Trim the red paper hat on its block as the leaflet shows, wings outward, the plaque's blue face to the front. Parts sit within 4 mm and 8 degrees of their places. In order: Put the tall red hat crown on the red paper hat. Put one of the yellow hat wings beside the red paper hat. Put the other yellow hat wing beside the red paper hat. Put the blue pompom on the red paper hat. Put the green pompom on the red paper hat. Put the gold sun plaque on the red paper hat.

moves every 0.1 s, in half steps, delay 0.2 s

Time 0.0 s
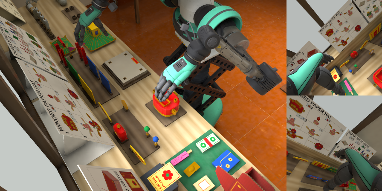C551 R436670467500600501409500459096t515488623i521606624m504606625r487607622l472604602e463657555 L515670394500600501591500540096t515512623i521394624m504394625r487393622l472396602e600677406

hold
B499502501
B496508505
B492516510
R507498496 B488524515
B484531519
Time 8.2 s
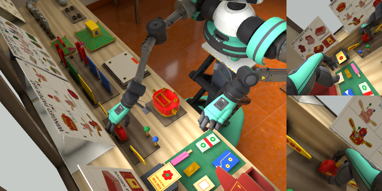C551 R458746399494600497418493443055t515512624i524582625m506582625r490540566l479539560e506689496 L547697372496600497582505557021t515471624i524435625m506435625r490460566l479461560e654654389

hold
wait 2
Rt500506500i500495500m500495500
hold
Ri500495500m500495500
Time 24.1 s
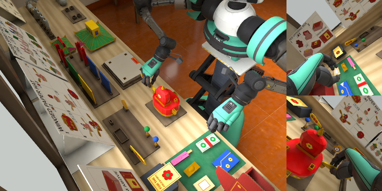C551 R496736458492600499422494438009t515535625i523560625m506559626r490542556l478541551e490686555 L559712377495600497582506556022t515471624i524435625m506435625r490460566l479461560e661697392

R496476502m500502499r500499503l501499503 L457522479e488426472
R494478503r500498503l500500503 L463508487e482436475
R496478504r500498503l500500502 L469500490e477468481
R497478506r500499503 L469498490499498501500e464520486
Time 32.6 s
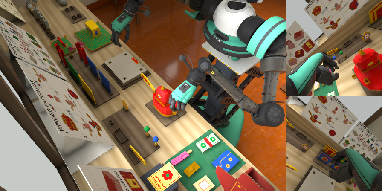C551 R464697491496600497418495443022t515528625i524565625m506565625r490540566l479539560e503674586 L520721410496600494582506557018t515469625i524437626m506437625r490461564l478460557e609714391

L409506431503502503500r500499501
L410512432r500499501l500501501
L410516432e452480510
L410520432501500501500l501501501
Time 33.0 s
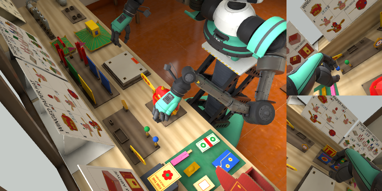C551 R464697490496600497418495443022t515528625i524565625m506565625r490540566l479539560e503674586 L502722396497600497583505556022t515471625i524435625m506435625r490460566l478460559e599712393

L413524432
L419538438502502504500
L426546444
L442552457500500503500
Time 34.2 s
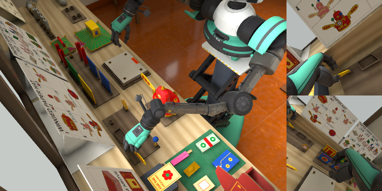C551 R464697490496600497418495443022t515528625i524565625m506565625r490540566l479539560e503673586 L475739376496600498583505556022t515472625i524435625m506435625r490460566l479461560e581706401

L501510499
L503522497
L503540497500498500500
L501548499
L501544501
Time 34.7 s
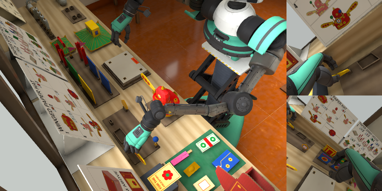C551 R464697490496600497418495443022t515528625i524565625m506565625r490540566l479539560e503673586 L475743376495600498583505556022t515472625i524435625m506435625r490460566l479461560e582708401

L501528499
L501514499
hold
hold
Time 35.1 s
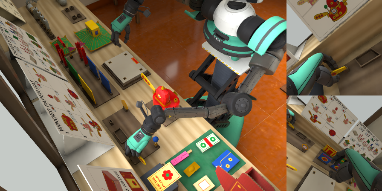C551 R464697490496600497418495443022t515528625i524565625m506565625r490540566l479539560e503673586 L476750376496600498582505556022t515472625i524435625m506435625r490460566l479461560e582710402

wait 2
Lt500494499i500504500m500505500
hold
Lt500494500i500504500m500505500
Li500504500m500505500
Lt500497500i500504500m500505500
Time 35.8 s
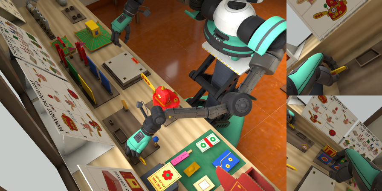C551 R464697490496600497418495443022t515528625i524565625m506565625r490540566l479539560e503673586 L476750376495600498582505556013t515467624i524438625m506439625r490460566l479461560e582710402

Lt500496500i500504500m500505500
Lt499495500i500504500m500505500
Li500504500m500501500
Lt500495500i500505500
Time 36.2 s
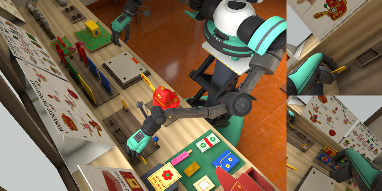C551 R464697490496600497418495443022t515528625i524565625m506565625r490540566l479539560e503673586 L476750376495600498582505556004t516463624i524443625m506444626r490460566l479461560e582710402

Lt501496498i499501499m500504498
Lt501490496i498504498m499508497r500500498l500499498
Lt502484493i498507496m499510495r500500497l500500497
Lt502484494i498508497r500500497l501500497
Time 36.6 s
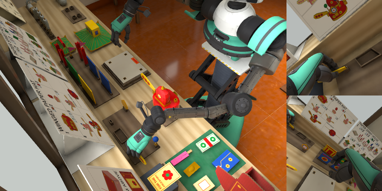C551 R464697490496600497418495443022t515528625i524565625m506565625r490540566l479539560e503673586 L476750375495600498582505556001t515460625i524444626m507445626r490460566l479461559e582710402

Lr500500497l501500498
Lm499509496r500500497l501499498
Lr500500497l500500498
Lr500500497l500500498
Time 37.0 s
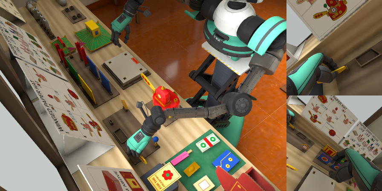C551 R464697490496600497418495443022t515528625i524565625m506565625r490540566l479539560e503673586 L475750376495600498582505556000t515459624i523445625m506446625r490460561l479460555e582710402

hold
L501494501t501484494r500499497l500499498
L501484501
L500472500
L500462500t501485494r499499499l500499499
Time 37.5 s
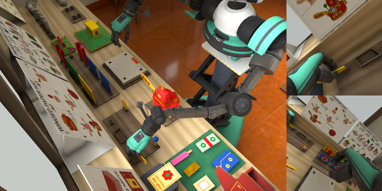C551 R463697490496600497418495443022t515528625i524565625m506565625r490540566l479539560e503673586 L476750376496600498582505556000t515459624i523444625m506446626r490459558l479460553e582710402

L501462501
L503470500
L500480500r500499499l500499499
L500490500
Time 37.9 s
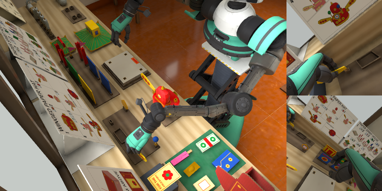C551 R464697491496600497418495443022t515528625i524565625m506565625r490540566l479539560e503673586 L476743376495600498582505556000t515459624i523445625m506446626r490458557l478459552e582708401

hold
hold
hold
L500490500
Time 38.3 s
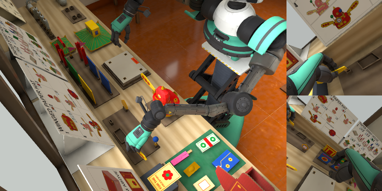C551 R464697490496600497418495443022t515528625i524565625m506565625r490540566l479539560e503673586 L476741376495600498582505556000t515459624i523445625m506446626r490458556l478458551e582708401

L501478501e503488491
L515460511
L532450524499500499500
L555446541497498500500
L574452556
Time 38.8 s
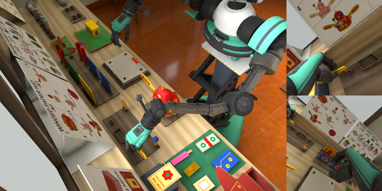C551 R463697490496600497418495443022t515528625i524565625m506565625r490540566l479539560e503673586 L478735378495600498582505556000t515459624i523445625m506446626r490458556l478458551e584706399

L584462565
L587466568499500499500
L587470568
L589474569e552508483
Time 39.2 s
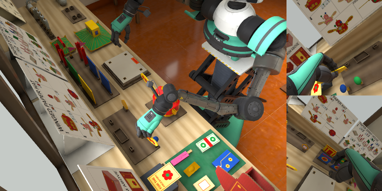C551 R464697490496600497418495443022t515528625i524565625m506565625r490540566l479539560e503673586 L494726390494600496582507557000t515459624i523445625m506446626r490458556l478458551e595711394

L590476571500500497500
L591482569
L589492566500500497500
L583506564500500497500
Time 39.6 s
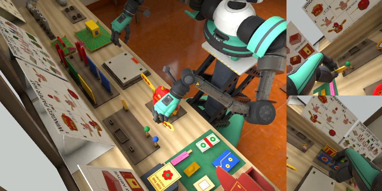C551 R464697490496600497418495443022t515528625i524565625m506565625r490540566l479539560e503673586 L509722402494600495582508557000t515459624i523445625m506446626r490458556l478458551e606713391

L567522552
L549532538
L529534522t500485494r500499500
L513526509
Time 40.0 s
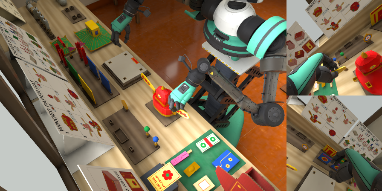C551 R464697491496600497418495443022t515528625i524565625m506565625r490540566l479539560e503673586 L524723413495600494582508557000t515459624i523445625m506446626r490458556l478458551e614716391

L501514501
hold
L500500500
hold
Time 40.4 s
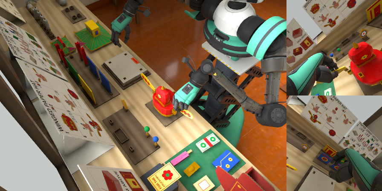C551 R464697490496600497418495443022t515528625i524565625m506565625r490540566l479539560e503673586 L527728415496600495582507557000t515459624i523445625m506446626r490457556l478458551e616717392

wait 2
L500504503501506501500
L499510504503512503500
L499518504
L500522503501504499500
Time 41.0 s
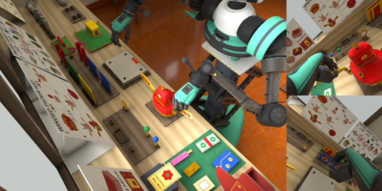C551 R464697490496600497418495443022t515528625i524565625m506565625r490540566l479539560e503673586 L527729415495600495583507555000t515459624i523445625m506446626r490457556l478458551e618717392

L501524501
L500524500500500500500
L500520500
L500516500
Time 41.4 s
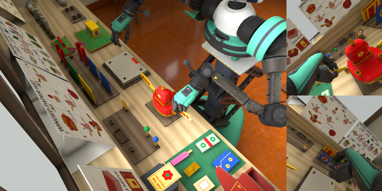C551 R464697490496600497418495443022t515528625i524565625m506565625r490540566l479539560e503673586 L527733415495600496585506553000t515459624i523445625m506446626r490457556l478458551e620719392

hold
hold
hold
L500500500t500489496i499506498m500507496
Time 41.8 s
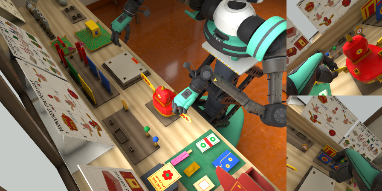C551 R464697490496600497418495443022t515528625i524565625m506565625r490540566l479539560e503673586 L527736416495600496585506553000t514459624i523445625m506446626r490457556l478458551e621719393

L501502499t500496499i500502499m500502499
Lt500501500i500499500m500499500
Lt500501500i500498500m500499500
L500496500t500501500i500498500m500498500
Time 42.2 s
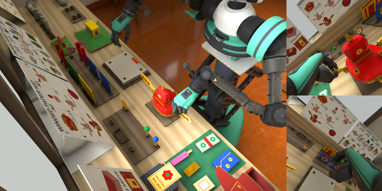C551 R464697490496600497418495443022t515528625i524565625m506565625r490540566l479539560e503673586 L527736415495600496585506553001t514461624i524444625m506445626r490457556l478458551e622719393

L500492500t500502500i500497500m500498500
L499484501t500506500i500495500m500494500r500501501l500501501
L499476499500502500500t500511500i500489500m500489500r500500503l501502504
L491460492499506501500t500515500i500486500m500486499r500501504l500501503e487482488
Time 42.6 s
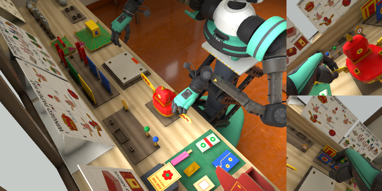C551 R464697490496600497418495443022t515528625i524565625m506565625r490540566l479539560e503673586 L527735415495600496585506553008t514464624i523440625m506442626r490457556l478458551e621719393

L479448478500512503500i500491500r500501503l501502505
L459450456500520506500r500503504l500500503
L440462436499528507500t501502500r500502504l500500503
L430482423497532509500r500502503l500500502
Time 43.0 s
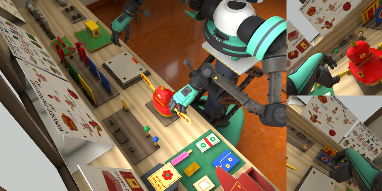C551 R464697491496600497418495443022t515528625i524565625m506565625r490540566l479539560e503673586 L524727413493600497588507548034t514477624i523428625m506428625r490458560l478460556e618715390

L425498419498534511500r500500502
L430520423498532511500r500500502
L434532427497528509500l501500501
L447540442499520507500
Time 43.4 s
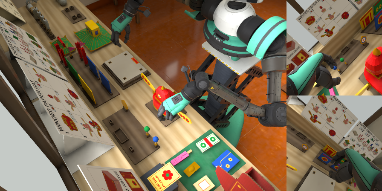C551 R464697490496600497418495443022t515528625i524565625m506565625r490540566l479539560e503673586 L508725396486599498596514525036t515478624i523428625m506428625r490460565l478460558e615712389

L460538457499512504500r500499501
L478534477l500501501
L490526490
hold
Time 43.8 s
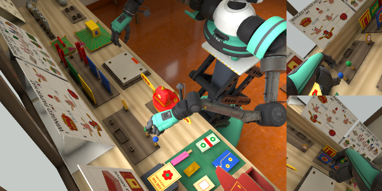C551 R464697490496600497418495443022t515528625i524565625m506565625r490540566l479539560e503673586 L499732387484599499597516515036t515478624i523428625m506428625r490460566l479460559e612713390

hold
L501500501
hold
hold
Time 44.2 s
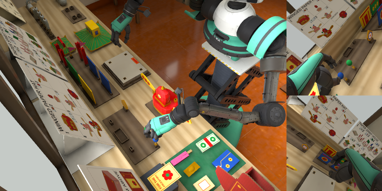C551 R464697490496600497418495443022t515528625i524565625m506565625r490540566l479539560e503673586 L499734387483599498597517515036t515478624i523428625m506428625r490460566l479461560e612714390

L500500500
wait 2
L501508499
L503520497
L503536497
L501544499500500503500
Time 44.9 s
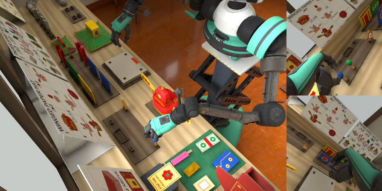C551 R464697490496600497418495443022t515528625i524565625m506565625r490540566l479539560e503673586 L499735387483599498597517515036t515478624i523428625m506428625r490460566l479461560e612714391

L500540500
L500526500
L500512500
hold
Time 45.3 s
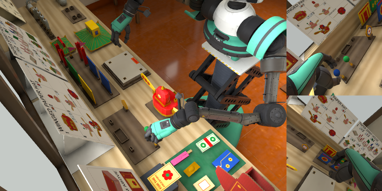C551 R464697490496600497418495443022t515528625i524565625m506565625r490540566l479539560e503673586 L499743386482598499597518515036t515478624i523428625m506428625r490460566l479461560e614717392

hold
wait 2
Lt500495500i500504500m500504500
hold
Lt500495500i500504500m500504500
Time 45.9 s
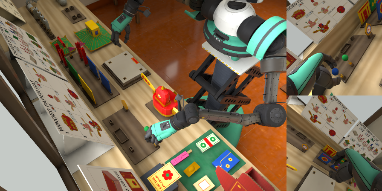C551 R464697490496600497418495443022t515528625i524565625m506565625r490540566l479539560e503673586 L499744386482598498597518515035t515478624i523428625m506428625r490460566l479461560e614717392

Lt500495500i500504500m500504500
Lt500496500i500504500m501504500
Lt500496500i500504500m501504500
Lt499500500i500504500m500499500
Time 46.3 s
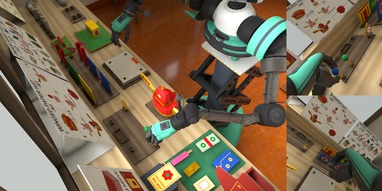C551 R464697490496600497418495443022t515528625i524565625m506565625r490540566l479539560e503673586 L499744386482598498597518515023t515471625i523434625m506433625r490460566l479461560e614717392

Li500502500m500499500
Lt500496499i500500499m500502500r500500499l500500499
Lt501495499i500499500r500500498l500499498
Lr500500497
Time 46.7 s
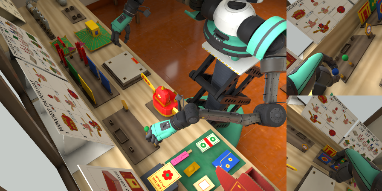C551 R464697490496600497418495443022t515528625i524565625m506565625r490540566l479539560e503673586 L499744386482598498597518515021t515471625i524436625m507434625r490460566l479461560e614717392

Li500501500l501500498
L500494500
L500484500
L500472500m500502499
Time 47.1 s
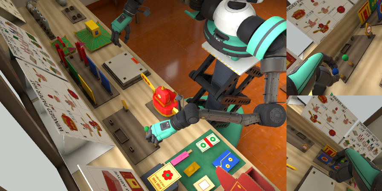C551 R464697490496600497418495443022t515528625i524565625m506565625r490540566l479539560e503673586 L499744386482598498597518515020t515470624i524436625m507434626r490460563l479461557e614717392

L501462501
L507454512
L518448531
L533448553
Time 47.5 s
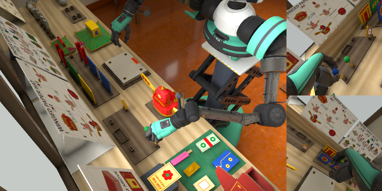C551 R464697490496600497418495443022t515528625i524565625m506565625r490540566l479539560e503673586 L499737387482598498597518515020t515470624i524436625m507434626r490460563l479461557e614715391

L546448571
L554452583501498499500e527490489
L555452587
L554454589
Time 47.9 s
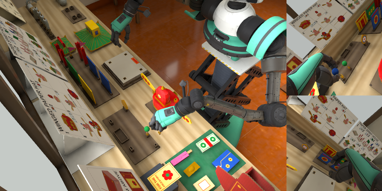C551 R464697490496600497418495443022t515528625i524565625m506565625r490540566l479539560e503673586 L506728397482598498597518515020t515470624i524436625m507434626r490460563l479461557e618714389

L554454589
L551458592
L547458596501500499500
L536462602
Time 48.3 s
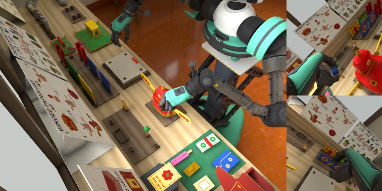C551 R464697490496600497418495443022t515528625i524565625m506565625r490540566l479539560e503674586 L517719415482598498597518516020t516470624i524436625m507434626r490460563l479461557e620713388

L519468605
L494480604501500499500
L464494595
L447508577501500499500
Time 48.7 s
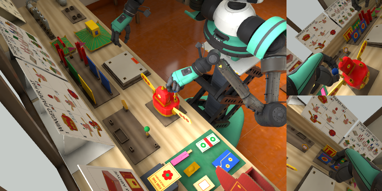C551 R464697490496600497418495443022t515528625i524565625m506565625r490540566l479539560e503674586 L523712435482598499597518517020t516470624i524436625m507434626r490460563l479461557e607714392

L448516558
L464520538
R501498499 L482522519
L495518506
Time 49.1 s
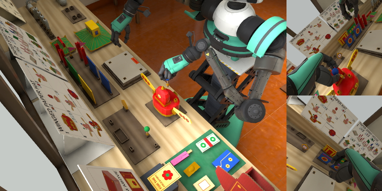C551 R463697491496600497418495443022t515528625i524565625m506565625r490540566l479539560e503674586 L514714449483599499597517517020t516470624i524436625m507434626r490460563l479461557e592716399

hold
hold
hold
hold
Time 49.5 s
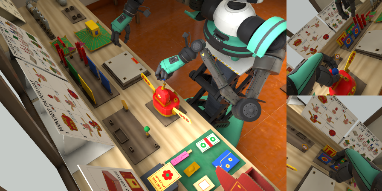C551 R464697490496600497418495443022t515528625i524565625m506565625r490540566l479539560e503674586 L513717451483599499597517517020t516470624i524436625m507434626r490460563l479461557e593717399

hold
L504506501499500504500
L507514504496502507500
L504518504
L501518501
L500520500
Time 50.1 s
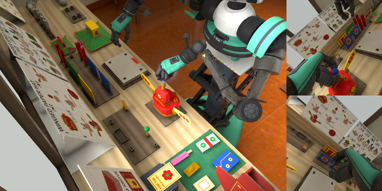C551 R464697490496600497418495443022t515528625i524565625m506565625r490540566l479539560e502674586 L513718451480598498597520516020t516470624i524436625m507434626r490460563l479461557e595718399

L500520500e513502495
L500516500
L500510500
hold
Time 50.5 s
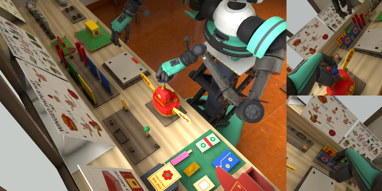C551 R463697490496600497418495443022t515528625i524565625m506565625r490540566l479539560e503673586 L513722451480598498597520516020t516470624i524436625m507434626r490460563l479461557e597719398

hold
hold
L501502499t500499500
Lt500501500i500500501m500501500
L500498500i500499500m500499500
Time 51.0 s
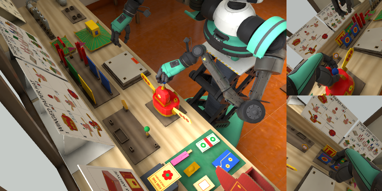C551 R464697490496600497418495443022t515528625i524565625m506565625r490540566l479539560e503673586 L513723451480598498597520516020t516470625i524436625m507434626r490460563l479461557e598719398

L501494501t500501500i500498500m500498500
L501486501t500502500i500497500m500497500
L499476499500498500500t500503500i500496500m500497500
L487460493500492500500t500507500i500494500m500495500r500500501l500500501
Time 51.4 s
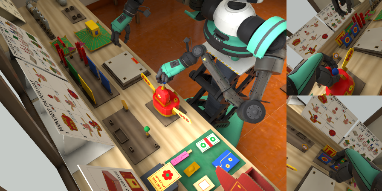C551 R464697490496600497418495443022t515528625i524565625m506565625r490540566l479539560e503673586 L513723451480598498597520516023t515471625i524434626m507432626r490460563l479461557e598719398

L473452483500484500500r500500502l500500502
L452460466500474500500
L436476451501466499500r500500502
L437494438501462499500l500500501
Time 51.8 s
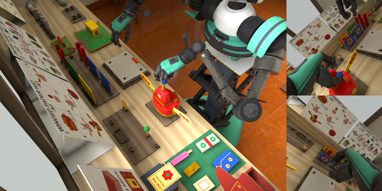C551 R464697490496600497418495443022t515528625i524565625m506565625r490540566l479539560e503673586 L508715448480598496595520525035t515478625i524428626m507427626r490460565l479461559e590715400

L450506434500462500500
L464516430500462500500m500501500e490490502
L472522433500460500500e493492502
L476526431500460500500
